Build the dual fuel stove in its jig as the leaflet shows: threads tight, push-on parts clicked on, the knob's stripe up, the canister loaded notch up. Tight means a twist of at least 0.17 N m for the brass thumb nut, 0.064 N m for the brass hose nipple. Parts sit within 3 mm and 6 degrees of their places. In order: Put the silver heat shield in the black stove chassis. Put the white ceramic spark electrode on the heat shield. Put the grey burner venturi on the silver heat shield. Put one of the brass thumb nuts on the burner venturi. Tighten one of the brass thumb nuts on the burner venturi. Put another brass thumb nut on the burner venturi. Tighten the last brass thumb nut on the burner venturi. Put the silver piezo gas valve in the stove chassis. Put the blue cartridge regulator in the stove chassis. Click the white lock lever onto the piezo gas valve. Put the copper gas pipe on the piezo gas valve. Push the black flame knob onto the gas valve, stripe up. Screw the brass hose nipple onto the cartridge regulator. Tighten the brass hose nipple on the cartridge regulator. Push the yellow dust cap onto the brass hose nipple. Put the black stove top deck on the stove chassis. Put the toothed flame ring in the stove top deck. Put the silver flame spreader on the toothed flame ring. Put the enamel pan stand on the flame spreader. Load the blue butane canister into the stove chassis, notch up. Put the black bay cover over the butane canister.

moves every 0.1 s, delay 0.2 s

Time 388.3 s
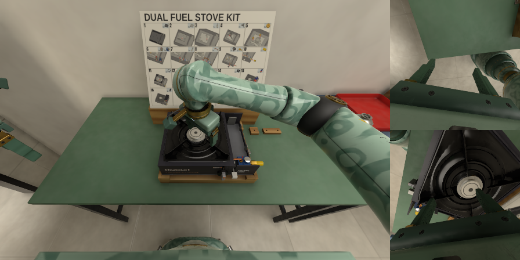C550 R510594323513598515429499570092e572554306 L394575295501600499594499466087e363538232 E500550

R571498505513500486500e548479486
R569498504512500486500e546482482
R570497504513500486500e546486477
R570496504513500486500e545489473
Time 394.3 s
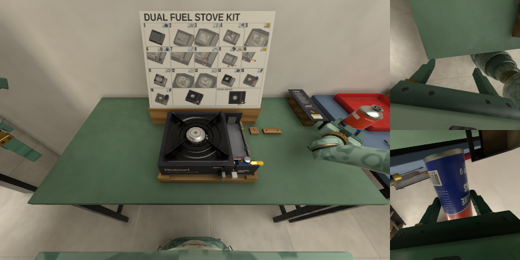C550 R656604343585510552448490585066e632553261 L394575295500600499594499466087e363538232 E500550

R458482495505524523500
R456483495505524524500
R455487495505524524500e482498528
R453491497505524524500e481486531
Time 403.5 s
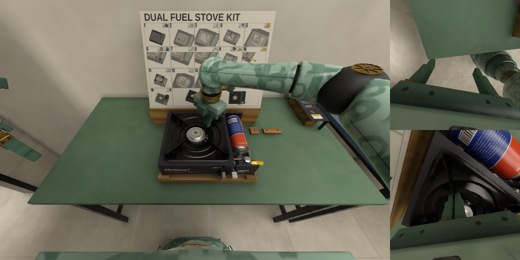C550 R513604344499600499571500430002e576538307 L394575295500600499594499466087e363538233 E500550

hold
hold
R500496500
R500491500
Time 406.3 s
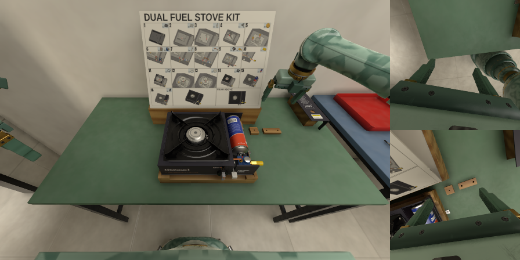C550 R589590366500599517600501491106e614539289 L394575295500600499594499466087e363538232 E500550

R513499504502496499500
hold
hold
hold
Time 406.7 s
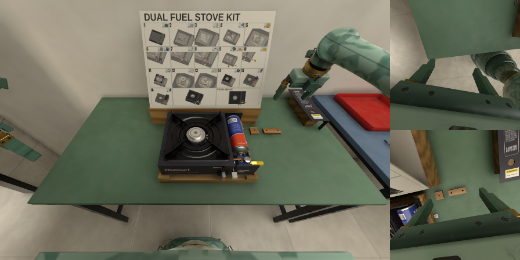C550 R599590369500598520600500500106e616540287 L394575295500600499594499466087e363538232 E500550

hold
hold
B501498500
B505491500
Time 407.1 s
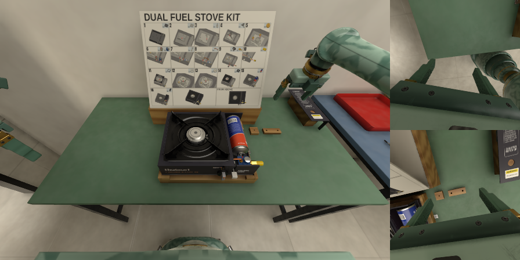C550 R599590369500598520600500500106e616540287 L394575295500600499594499466087e363538232 E500550

B510480500
B515469501
B519461501
B522454501
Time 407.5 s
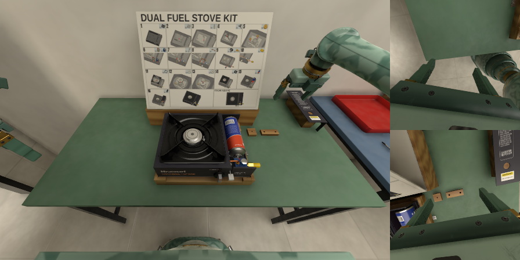C550 R599589369500598521600500500106e615540286 L394575295501600499594499465087e362538232 E500550

B525450501
B526448501
B526447501
B524450501
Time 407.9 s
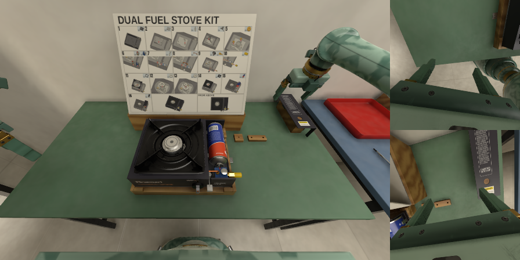C550 R599589369500598521600500500106e613541286 L394575295500600499594499466087e361538231 E500550

B522455501
B519462500
B514472500
B509482500
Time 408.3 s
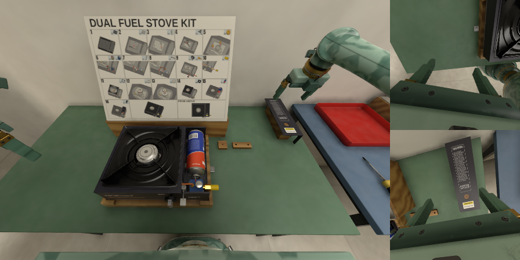C550 R599590369500598520600500500106e614540286 L394575295500600499594499466087e361538232 E500550

hold
hold
hold
hold
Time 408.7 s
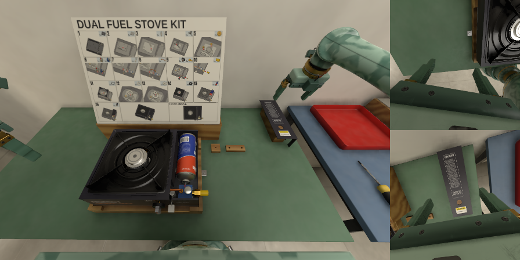C550 R599590369500598520600500500106e616540287 L394575295500600499594500466087e363538232 E500550

hold
hold
hold
R500507499
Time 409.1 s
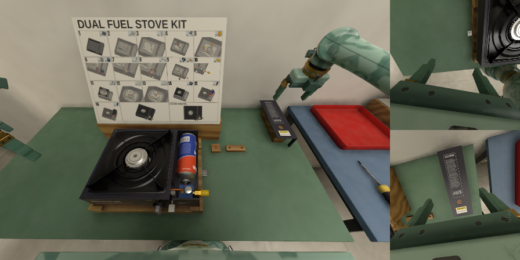C550 R599590369500598520600500500106e616540287 L394575295500600499594499466087e363538232 E500550

R502517499
R503528498
R504533498
R503530498500501500500
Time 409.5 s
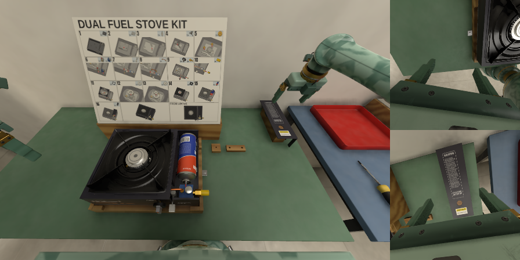C550 R599594369500598520600500500106e616542287 L394575295500600499594499466087e363538232 E500550

R502521499
R501511499500500500500
hold
hold
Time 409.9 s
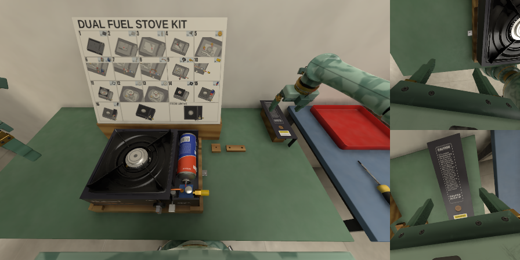C550 R600606368500598520600500499106e616547286 L394575295500600499594499466087e363538232 E500550

hold
hold
hold
hold
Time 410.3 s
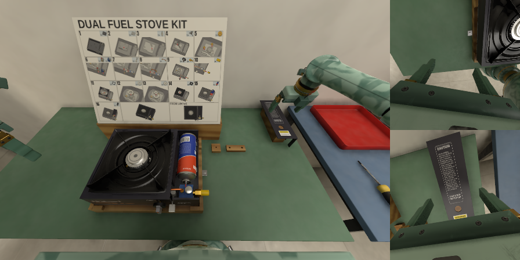C550 R600606368500598520600500500106e616548286 L394575295500600499594499466087e363538232 E500550

hold
R500504501
R500509502
R500516503
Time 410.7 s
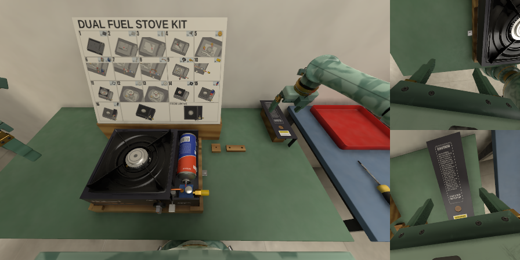C550 R600606368500598520600500500106e616548286 L394575295500600499594499466087e363538232 E500550

R500520504
R500523504500500501500
R500520504
R500513502
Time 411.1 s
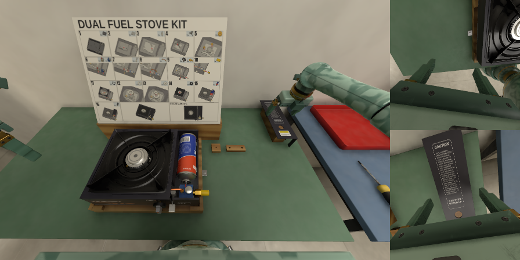C550 R600613370500598520600500500106e614551287 L394575295500600499594499466087e363538232 E500550

R499507501
hold
hold
R501499500
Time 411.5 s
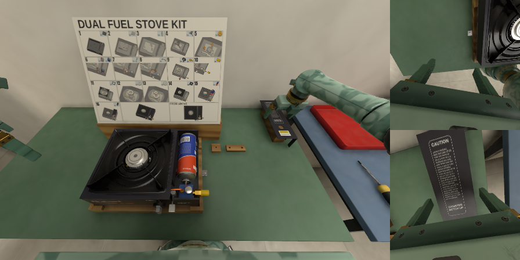C550 R600619371499598520600501500106e612554289 L394575295500600499594499466087e363538232 E500550

hold
R500499500501500500460
R500500500501500500460
R500500499500500500460
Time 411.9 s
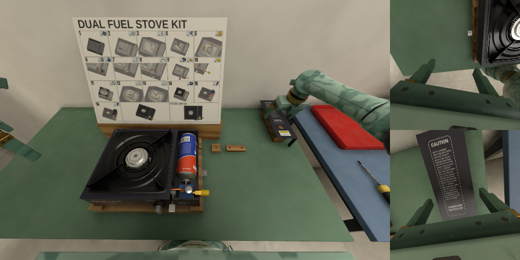C550 R600619371499598520600501500106e612554289 L394575295500600499594499466087e363538232 E500550

R500500499500500500490
R500500500500500500490
R500499500500500500490
R500498500
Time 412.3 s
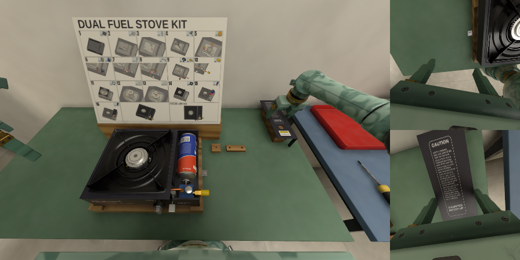C550 R600619371499598521600501500085e612554288 L394575295500600499594499466087e363538232 E500550

R500494499
R500490499
R500485500
R500482500
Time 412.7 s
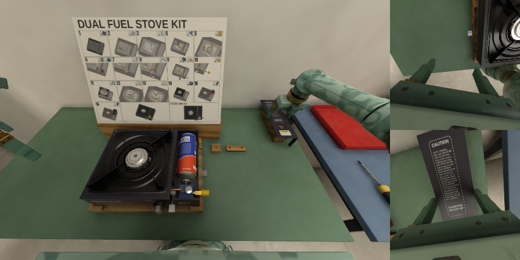C550 R600617371499598521600501500085e612554288 L394575295500600499594499466087e363538232 E500550

R500482500
R500487499
R500493499
hold
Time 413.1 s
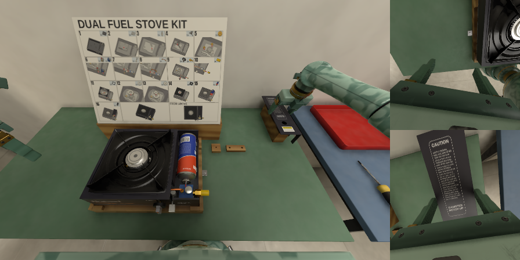C550 R600611371499598521600501500085e613550288 L394575295500600499594499466087e363538232 E500550

hold
hold
R501495496
R503490492
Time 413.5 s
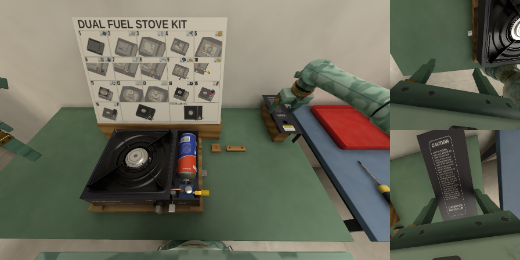C550 R600610371499598521600501500085e613550288 L394575295500600499594499466087e363538232 E500550

R504484486500501499500
R503480480
R500475473
R496471468500498500500e522484477
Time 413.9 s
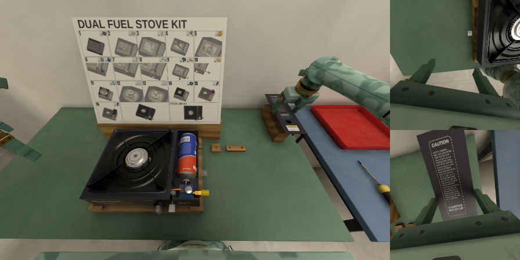C550 R601606367500598521600500499085e617549285 L394575295500600499594499466087e363538232 E500550

R489472466499497501500e519484478
R481474465499495500500
R474479466499494500500
R469482466499494500500
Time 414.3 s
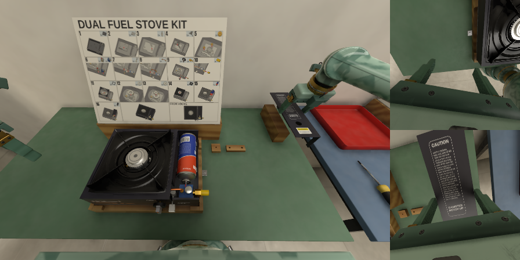C550 R598594354499598521600500501085e626543276 L394575295500600499594499466087e363538233 E500550

R465485467499494500500
R462487469499493500500
R460489471499493501500
R458491472500495501500
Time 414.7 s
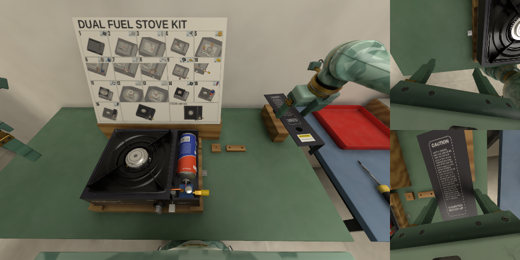C550 R585587340498598521599500510085e629540270 L394575295500600499594499466087e363538233 E500550

R457493473500496500500
R456495474
R455497478499501500500
R454499480499504500500
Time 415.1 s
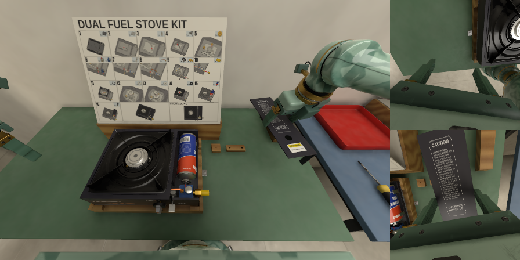C550 R566584327497598521599500517085e627537274 L394575295500600499594499466087e363538233 E500550

R454501481500508500500
R454503482500511501500
R453505484500514501500
R453506485500515500500
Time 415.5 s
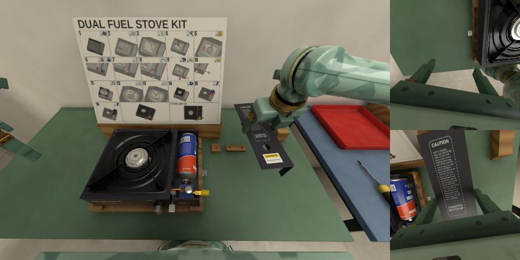C550 R549584320499598520600499508085e620534283 L394575295500600499594499466087e363538232 E500550

R454507485500514500500
R454507485500512501500
R454507487500507501500
R453508488
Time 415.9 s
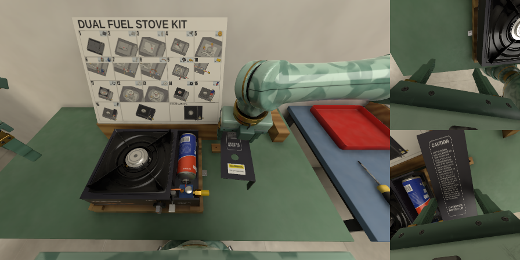C550 R530587314504598520599499487085e603529296 L394575295500600499594499466087e363538232 E500550

R453509491500497500500
R454509492500492500500e456510513
R460509494500490501500
R467508496500491501500
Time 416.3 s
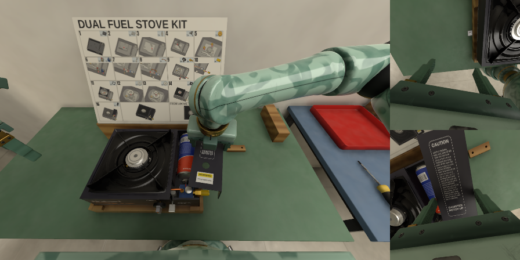C550 R510591309505598520599498486085e582526305 L394575295500600499594499466087e363538232 E500550

R477505498500493501500
R485503499500494501500
R492501499
hold
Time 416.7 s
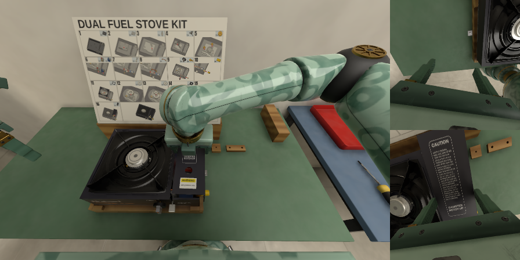C550 R498594307501598520600499498085e569531308 L394575295500600499594499466087e363538232 E500550

hold
hold
R500501500
R500504500
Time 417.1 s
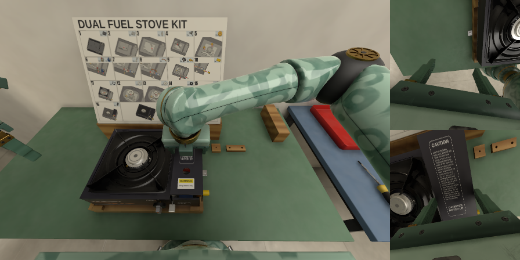C550 R496594307500598520600500499085e567532308 L394575295500600499594499466087e363538232 E500550

R499508500
R498510500
R498512500
R499513499
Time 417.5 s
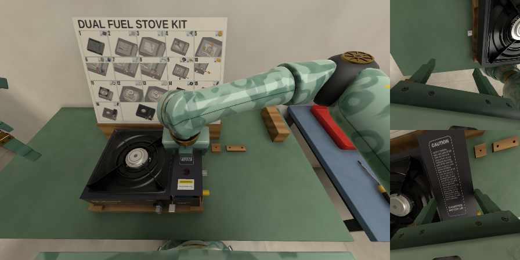C550 R496597308500598520600500499085e567533308 L394575295500600499594499466087e363538232 E500550

R500512499
R500510499
R499508500
R499506500
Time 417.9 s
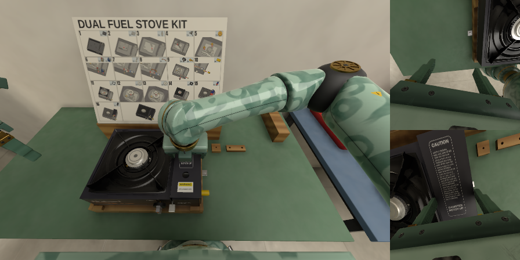C550 R495603307500598520600500500085e566538308 L394575295500600499594499466087e363538232 E500550

R500504500
R501502499e501506500
R501501499
hold
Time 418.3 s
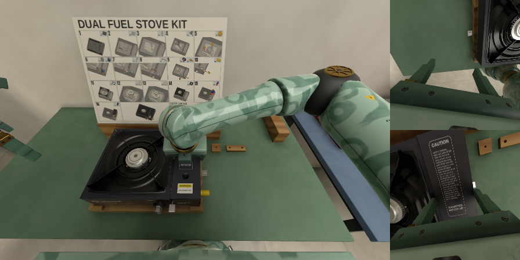C550 R495605307500598520600500500085e566540308 L394575295500600499594499466087e363538232 E500550

hold
R500500500500500499510
R500497500500500499505
R499490499
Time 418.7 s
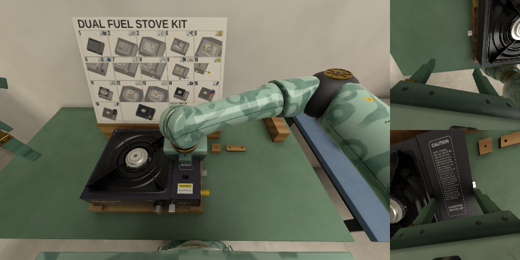C550 R495605308500598520600500499093e566540308 L394575295500600499594499466087e363538233 E500550

R498480500
R500471500
R501466500
R500462500
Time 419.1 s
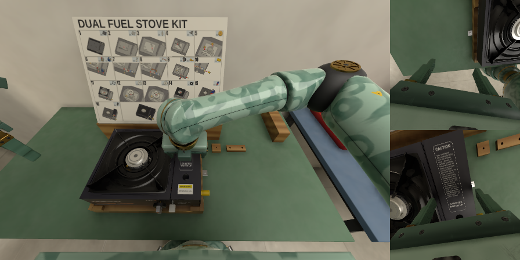C550 R495599308501598520600499499090e566537308 L394575295500600499594499466087e364538232 E500550

R499464499500500500500e501475497
R500468500e502481497
R501476500e501484497
R500487500
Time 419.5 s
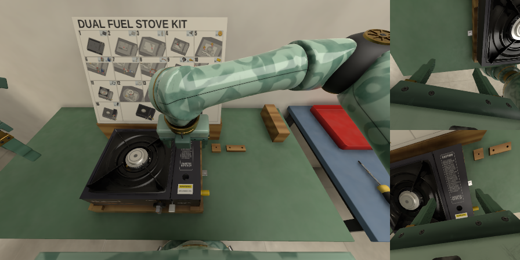C550 R495584308500598521600500499090e567526307 L394575295500600499594499466087e363538232 E500550

hold
hold
hold
hold
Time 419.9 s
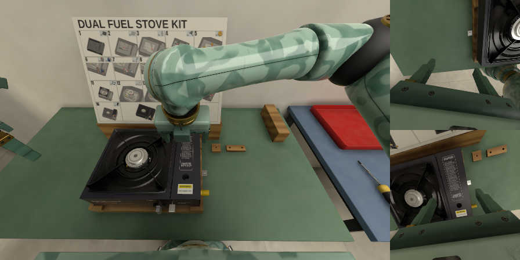C550 R495580308500598520600500499090e567521306 L394575295500600499594499466087e363538232 E500550

hold
hold
hold
R501499499
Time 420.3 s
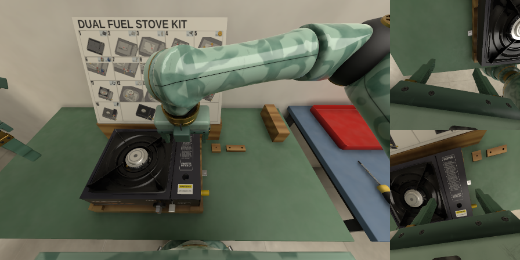C550 R495580308501598520600500499090e567521306 L394575295500600499594499466087e363538232 E500550

hold
hold
hold
hold
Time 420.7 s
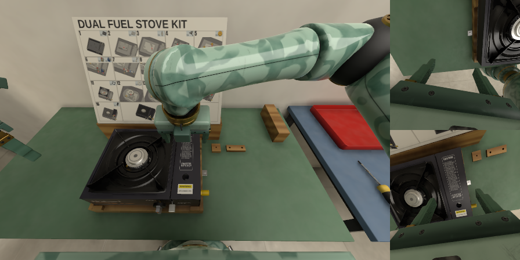C550 R495580308501598520600500499090e567521306 L394575295500600499594499466087e363538232 E500550

hold
hold
hold
hold
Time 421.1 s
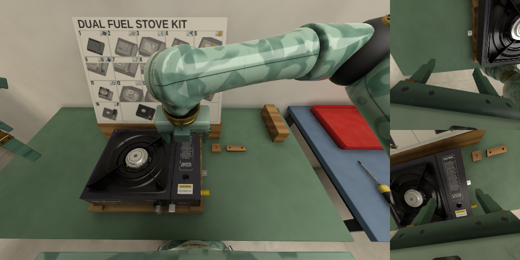C550 R495580308501598520600500499090e567521306 L394575295500600499594499466087e363538232 E500550

hold
hold
hold
hold
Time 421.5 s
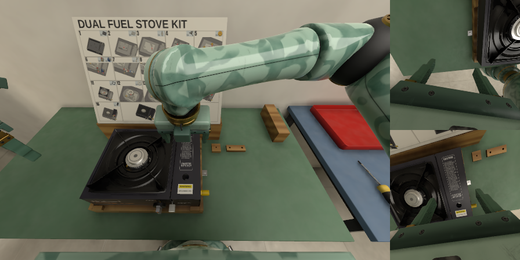C550 R495580308501598520600500499090e567521306 L394575295500600499594499466087e363538232 E500550

done
